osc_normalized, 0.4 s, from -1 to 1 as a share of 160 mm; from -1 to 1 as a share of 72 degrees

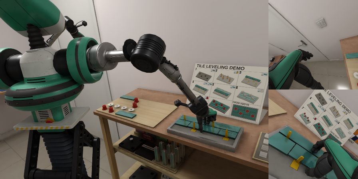R 145 -688 893, 15 -4 -99, 86 -48 15, 57, tips 15 10 125, 23 81 126, 6 82 125, -10 41 60, -22 40 54. L 548 60 1294, 0 0 -100, -100 0 0, 96, tips 15 12 123, 21 -106 124, 4 -106 125, -13 -107 122, -28 -104 102. Base. Camera -705 -555 1412, 92 21 -33, 18 -97 -13

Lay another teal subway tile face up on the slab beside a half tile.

[0.000, 0.000, 0.000, 0.000, 0.000, 0.000, -0.13, -0.002, 0.008, 0.000, 0.000, 0.000, 0.000, 0.000, 0.000, 0.000, 0.001, 0.007, 0.020, -0.006, 0.000, 0.010, 0.000, 0.000, 0.000, 0.000, 0.000, 0.000, -1.00, 0.000, 0.000, 0.000, 0.000, 0.000, 0.000, 0.000, 0.000, 0.000, 0.000, 0.000, 0.000, 0.000, 0.000, 0.000, 0.000, 0.000, 0.000]
